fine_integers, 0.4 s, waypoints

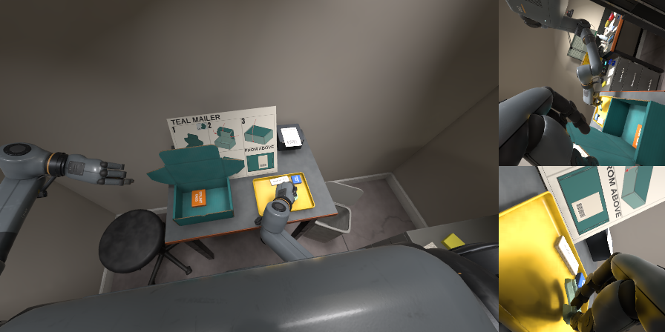R 398 -224 903, 3 -59 -81, 99 -8 10, 0, tips 16 36 123, 24 54 125, 6 44 67, -13 40 59. L 467 332 1096, 32 -50 -81, 48 82 -32, 17, tips 17 -23 123, 26 -69 125, 6 -44 75, -13 -40 67. Base. Head -9 57. Camera 119 -10 1615, 53 -8 -84, -15 -99 0
39763,-22387,90251,19360,17299,-5276,0,1568,3647,12298,2414,5430,12455,560,4403,6684,-1326,4028,5931,46690,33200,109560,5647,25675,-6106,1670,1714,-2320,12339,2552,-6902,12482,560,-4377,7541,-1312,-4048,6675,0,0,0,-1516,10000

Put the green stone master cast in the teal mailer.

39832,-22381,90274,19352,17285,-5284,51,1738,4220,12183,2330,4896,12242,560,4405,6455,-1326,4130,5756,46698,33198,109552,5646,25676,-6105,1665,1706,-2331,12339,2549,-6874,12492,560,-4381,7569,-1303,-4047,6606,-4,0,3,-1496,9986
